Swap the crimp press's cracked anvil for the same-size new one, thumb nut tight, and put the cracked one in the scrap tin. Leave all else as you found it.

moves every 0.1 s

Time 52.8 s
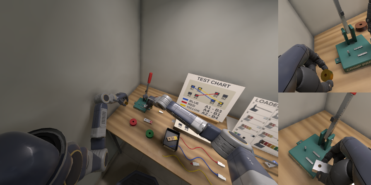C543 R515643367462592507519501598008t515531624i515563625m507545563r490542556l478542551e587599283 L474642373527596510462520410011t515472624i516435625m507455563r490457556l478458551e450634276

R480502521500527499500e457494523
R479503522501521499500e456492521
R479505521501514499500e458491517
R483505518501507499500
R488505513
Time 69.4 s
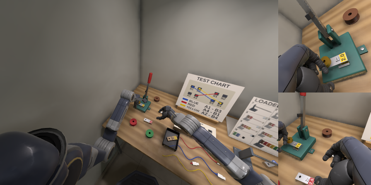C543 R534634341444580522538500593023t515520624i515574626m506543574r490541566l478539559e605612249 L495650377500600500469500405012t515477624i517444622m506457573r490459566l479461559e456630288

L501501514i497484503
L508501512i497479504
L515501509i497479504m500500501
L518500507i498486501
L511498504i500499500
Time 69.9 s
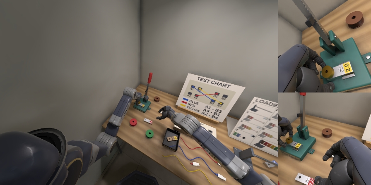C543 R534634340444580522538500593023t515520624i515574626m506543574r490541566l478539559e605612248 L499651382500600499469499405022t515477624i514422626m506457574r490459566l479461559e457627293

Li501506499
Li502508500
Li501506500
hold
hold
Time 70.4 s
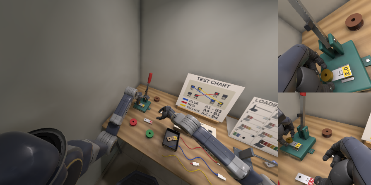C543 R534634340444580522538500593023t515520624i515574626m506543574r490541566l478539559e605612248 L500650383500600500469500405019t515477624i515428626m506457574r490459566l479461559e458627293

L503499490
L505499481
L504499480
L501500483i500505499
L495500486i500508499
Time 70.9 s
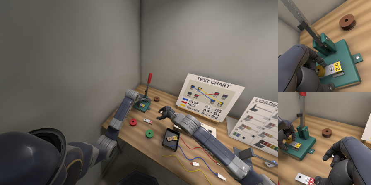C543 R534634340444580522538500593023t515520624i515574626m506543574r490541566l478539559e605612248 L502650376500600500469500405022t515477624i515423626m506457574r490459566l479461559e457629288

L490500489i500509498
L487500495i500508498
L484500501i499506499
L485500507
L487501512i498498501
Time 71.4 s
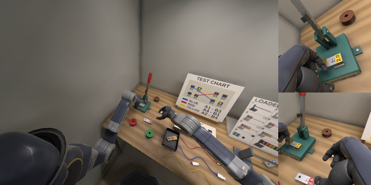C543 R534634341444580522538500593023t515520624i515574626m506543574r490541566l478539559e605612249 L497650374500600500469500405014t515477624i516438623m506457574r490459566l479461559e456631286

L491501515i498493502
L495501516i498488502
L502501514i497483503
L509501511i497479504
L515501508i497480503
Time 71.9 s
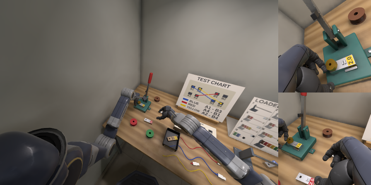C543 R534634341444580522538500593023t515520624i515574626m506543574r490541566l478539559e606612249 L496651381500600500470500405018t515477624i514431625m506457574r490459566l479461559e457628291

L518499507500497500500i499489501
L510498504500479500500i501501500
L503498500501460500500i501507499e514496506
L499499498501451501500
L499498500500450501500t500496500i501506499
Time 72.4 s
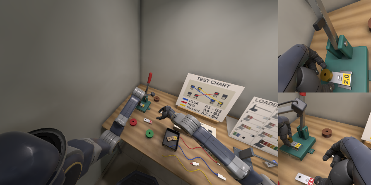C543 R534633340444580522538500593023t515520624i515574626m506543574r490541566l478539559e605612248 L500650383500600500519500402020t515477624i515427625m506457574r490459566l479461559e463626295

L500499500500450500500i500505500
L500499500501453500500
L499499499500471501500t500497500i500504500
L499498499500494501500t501496500i500505500
L499499500500520500500i500505500
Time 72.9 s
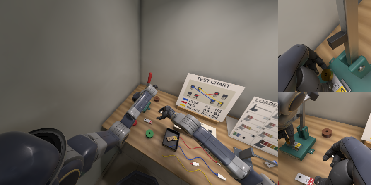C543 R534633340444580522538500593023t515520624i515574626m506543574r490541566l478539559e605612248 L500650383500600500572500431014t513473624i515431625m506457574r490459566l479461559e474618302

L499500500499541499500t502498499i500503499
L499500499500550500500t501492498i501508498m500499498r500500498l500499499
L499499498500552500500t501486496i502513496m500500497r500500497l500500497
L499499498500552500500t501482495i503516495m500500497l501500497
L499499499500552499500t500484495i503517495m500500497r500500497l501500497
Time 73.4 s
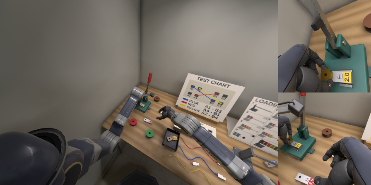C543 R534633340444580522538500593023t515520624i515574626m506543574r490541566l478539559e605612248 L500650383499600499492499400010t515471624i515433625m506457572r490459563l479461557e461627293

L500499500500553499500t500483495i503518495m500500497r500500497l501499497
L500499500500553499500m500500497e481490518
L500499500500552499500m500500497r500500497l500500498
L499499500500549499500t501487496i501512496l500500499
L500498500500531498500t500495499i500504499m500500501r500499500
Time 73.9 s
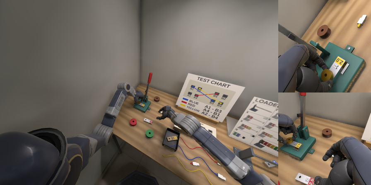C543 R534633340444580522538500593023t515520624i515574626m506543574r490541566l478539559e605612248 L500650383499600500413499451011t515471624i517435625m506456567r490460559l479460554e453621303

L500499499500507499500t500501500i500499500r500500502l500500501
L500499499500479500500t499501500i500497500
L500499499500458500500t499503500i500496500
L500499498500450499500
L500499499500448500500
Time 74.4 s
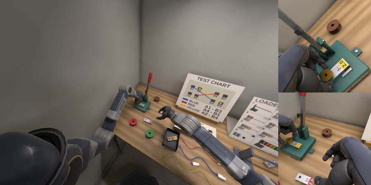C543 R534633340444580522538500593023t515520624i515574626m506543574r490541566l478539559e605612248 L500650383500600500441500419016t514475624i516431625m506457569r491460561l479460555e454625296

L500500500500447500500t501502500m500500502r500500502l500500502
L500500500500447500500i499500500m500500504l501501502
L500500499500447501500m500500504l501501502
L500499499500447501500t501495500i499503500m500500504r499500504l500500503
L500499499501447501500t500495500i499504500m500500502l500500503
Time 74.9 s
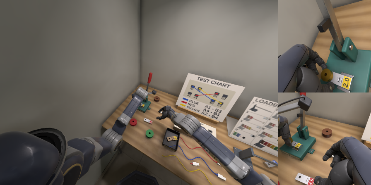C543 R534633340444580522538500593023t515520624i515574626m506543574r490541566l478539559e605612248 L500650383501600499536499407017t515476624i516430625m506457573r490460564l479461557e466624296

L500499499500451501500t500495500
L500498499500470501500t500497500i500504500
L500498499500493501500t502494499i501506499m500500499r500500499
L499499499500520500500t504487497i502513497m500500497r500500497l500500498
L499499499500541500500t504481494i503518494l501500497
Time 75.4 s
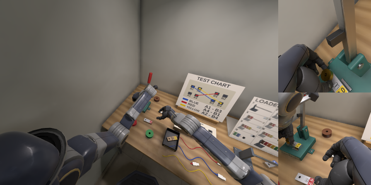C543 R534633340444580522538500593023t515520624i515574626m506543574r490541566l478539559e605612248 L500650383500600500564500423012t514472624i515433626m506457573r490460565l479461559e472620300

L499499499500550500500t502484495i502516495m500500497r500500497
L499499499500552500500t499491497i501509497m500500497r500500497l501499497
L500499499500552500500t499493498i501507498m500500497e474508493
L500499499500552500500t499491497i502509497m500500497r500500497l500500498
L500499499500552499500t499489497i502511497m500500497r500500497l500500498
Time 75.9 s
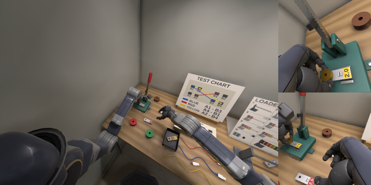C543 R534633340444580522538500593023t515520624i515574626m506543574r490541566l478539559e605612248 L500650383499600500472499404011t515471624i516434625m506457568r490460561l479460555e458627294

L500499499500552499500t500487496i502513496m500500497l500500498
L499499500500552499500t500485496i502514496m500500497r500499497l500499498
L500498500500549499500t500483495i502516495m500500497l500499498
L500498500500531499500m500499498r500499498
Lr500499498l500499499
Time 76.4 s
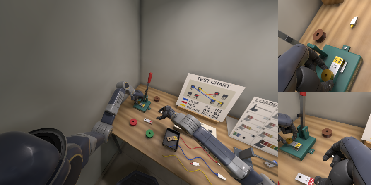C543 R534633340444580522538500593023t515520624i515574626m506543574r490541566l478539559e605612248 L500650383500600500409500458011t515472624i516435624m506456564r490459557l478460552e452620304

L500498499m500498499l500499499
hold
Lt499487496i502511497r500499500
Lt500495499i501504499m500501500
L500498499500497501500t500501500i500499500m500501501r500500501
L500499499500478501500t500502500i500498500r500501500
